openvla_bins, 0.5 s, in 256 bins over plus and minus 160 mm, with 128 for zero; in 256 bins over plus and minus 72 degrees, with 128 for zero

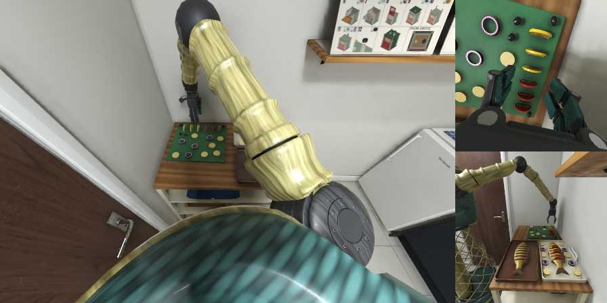R -209 -239 1045, 0 64 77, 12 -77 63, 68. Base. Head -40 50. Camera 789, 0 -64 -77

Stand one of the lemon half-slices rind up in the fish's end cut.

126 147 154 128 125 123 155 128 128 128 128 128
